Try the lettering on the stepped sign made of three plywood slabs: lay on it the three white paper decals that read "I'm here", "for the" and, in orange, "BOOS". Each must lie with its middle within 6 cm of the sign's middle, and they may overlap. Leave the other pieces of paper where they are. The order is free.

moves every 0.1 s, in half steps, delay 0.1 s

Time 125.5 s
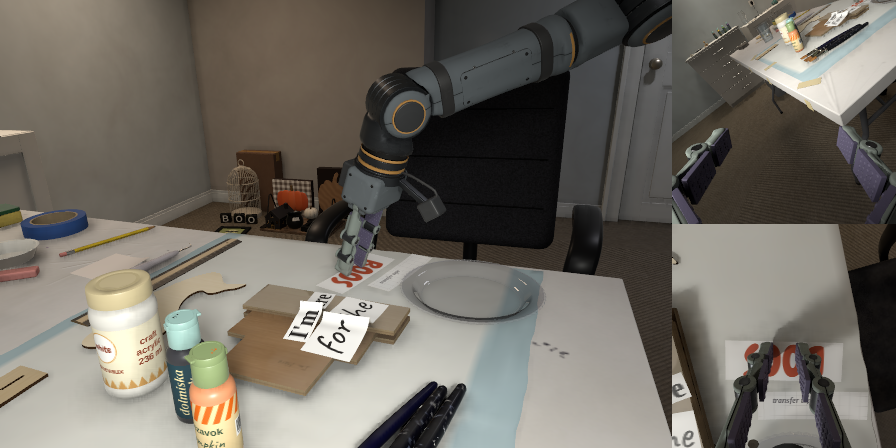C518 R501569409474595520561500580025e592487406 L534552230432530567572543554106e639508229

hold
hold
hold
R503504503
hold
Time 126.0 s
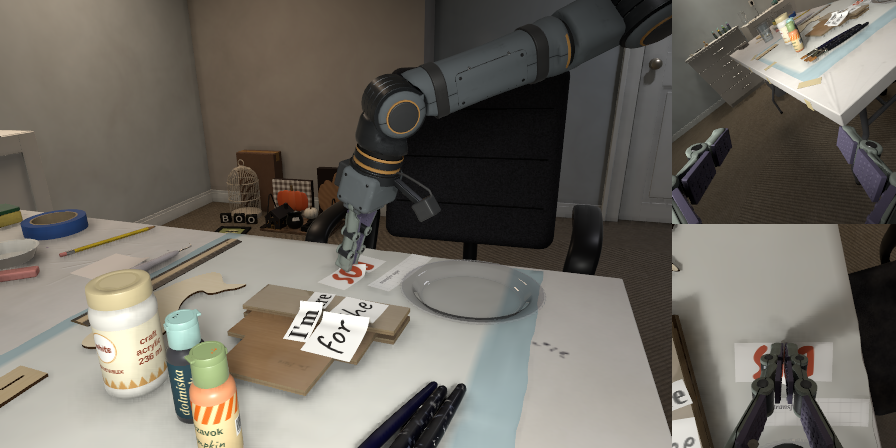C518 R500569410474594519561501580002e591487405 L533553230432530567572543554106e639509229

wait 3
R504480501
R501454498
R495422488503498499500
R489402474503494499500
R476398451505490497500
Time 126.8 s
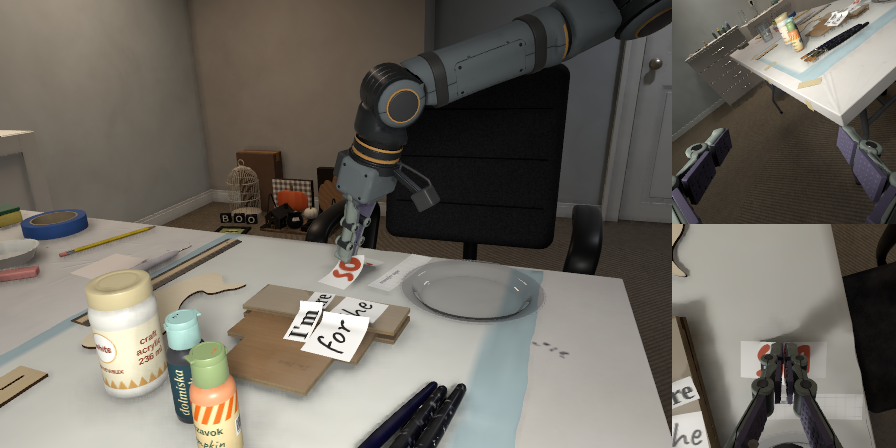C518 R499564410474594520561500580002e591483409 L533553230432530567573543554106e639509229

R459406429508484496500
R445428408509482497500
R436450394511480497500
R431474384511480497500
R430490382511480497500
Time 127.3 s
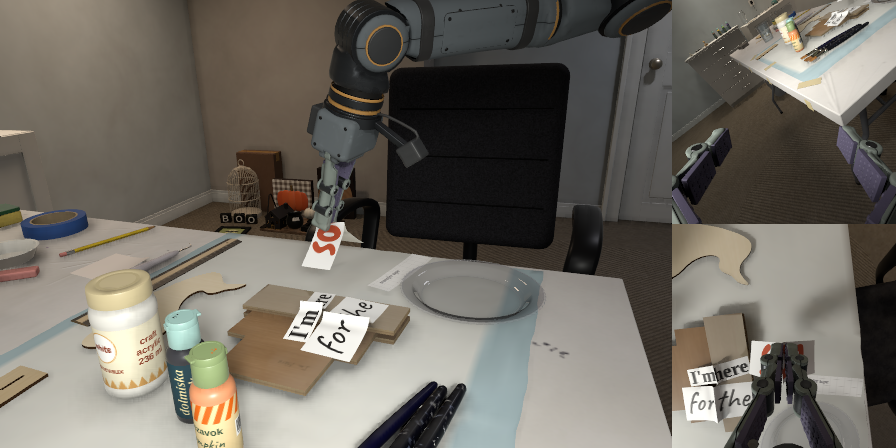C518 R491548397474594522553495585002e585485404 L533552230432530567572543554106e639509229

R435504386511480499500
R444512397511482499500
R462510425
hold
hold
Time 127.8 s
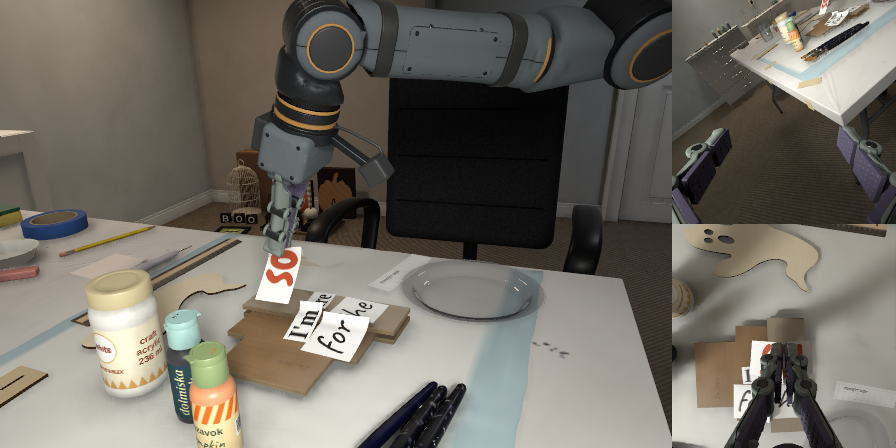C518 R479549377473593525542488590002e574497379 L533553230432530567572543554106e639509229

R499498496
hold
hold
R503520499
R503542499
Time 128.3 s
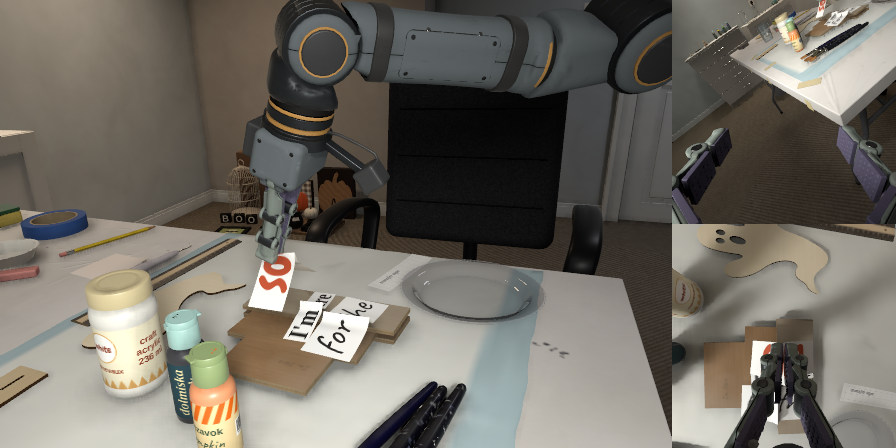C518 R478549375472593525541488590002e574497377 L533553230432530567572543554106e639509229

R503558499
R502562501
R502558501
R503552499
R503540499
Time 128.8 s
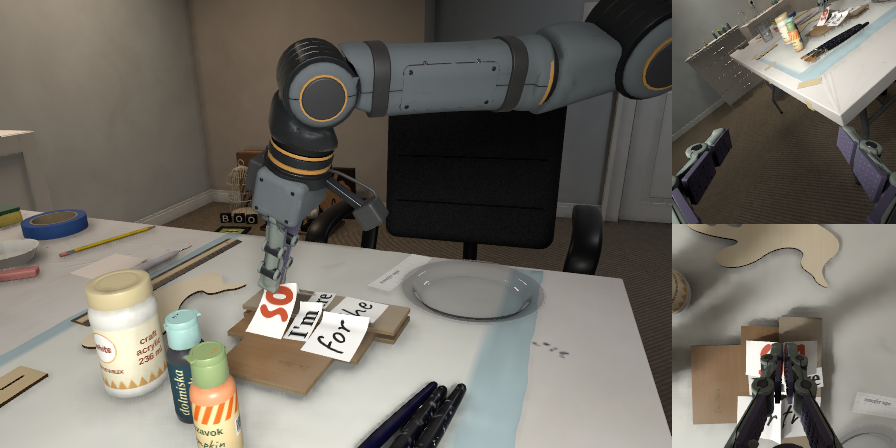C518 R478559375473593525541488590002e574498373 L533553230432530567572543554106e639509229

R503528499499498502534
hold
hold
R504502501500500500500
hold
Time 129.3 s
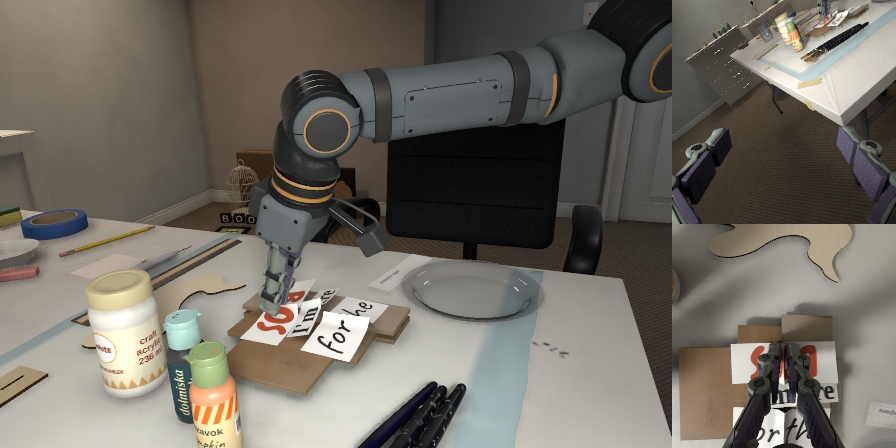C518 R478565374472593525540488591011e574499372 L533553230432530567572543554106e639509229

hold
hold
hold
hold
hold
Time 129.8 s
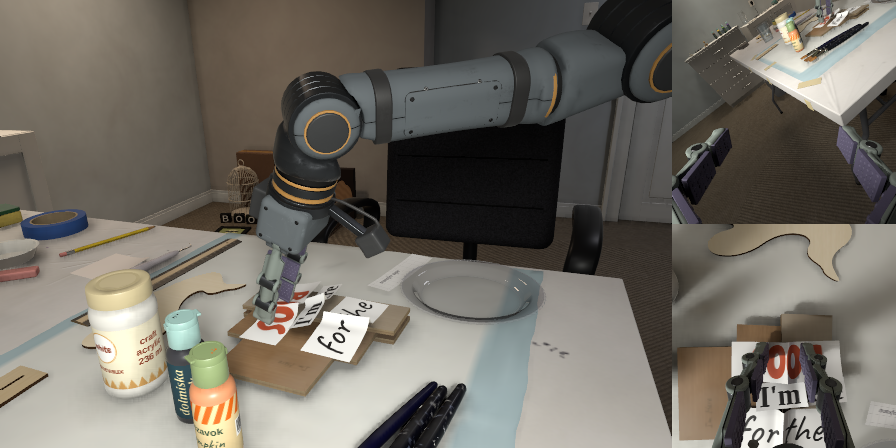C518 R478565374472593525541488591035e574499372 L533553230432530567572543554106e639509229

R504470499
R511442497497500501522
R525412495495500503500
R544396495492500504540
R566394491491500503540
R586400487491500503540
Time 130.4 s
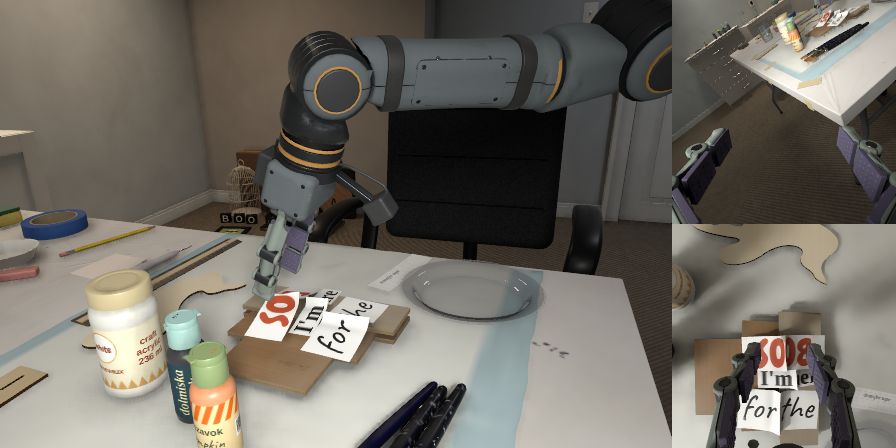C518 R481554374471593523541491591057e577499378 L533553230432530567573543554106e639509229

R603416484491500503535
R613430481491500503500
R611446480491498501500
R600460481492498500500
R572476485
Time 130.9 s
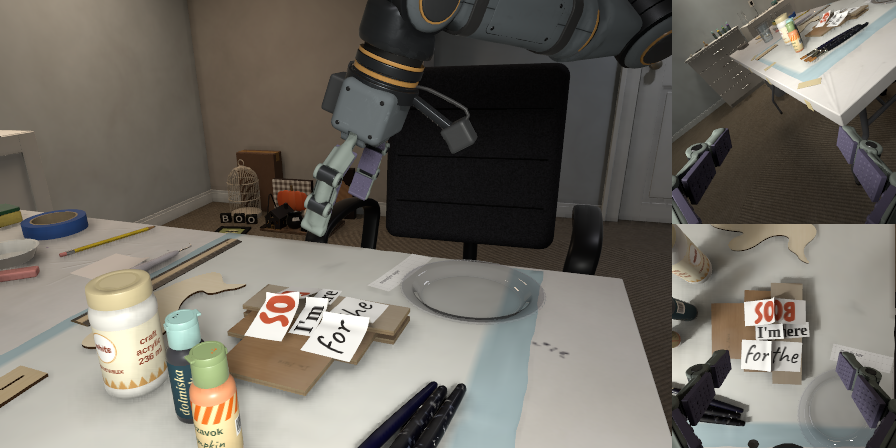C518 R499538371466593518541498591106e589490401 L533552230432530567572543554106e639509229

hold
hold
hold
hold
hold
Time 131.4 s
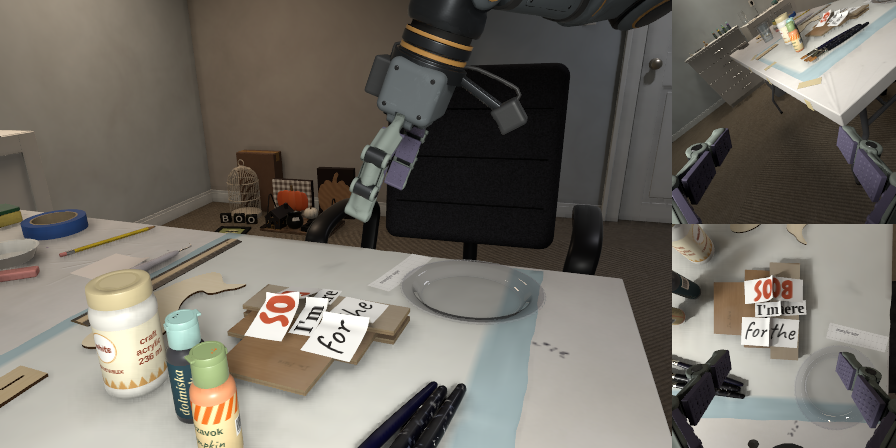C518 R507535369467593515541500591106e591481410 L533553230432530567572543554106e639509229

hold
hold
hold
hold
hold
